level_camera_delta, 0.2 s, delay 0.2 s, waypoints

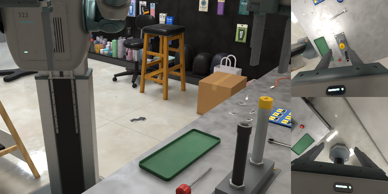R -271 180 637, 0 100 0, -100 0 -1, 128. L 292 201 709, 0 100 1, 60 1 -80, 64. Camera 506, 0 37 93, 100 0 0

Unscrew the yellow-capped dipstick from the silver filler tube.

R500500501500500500500 L503531489498534500497
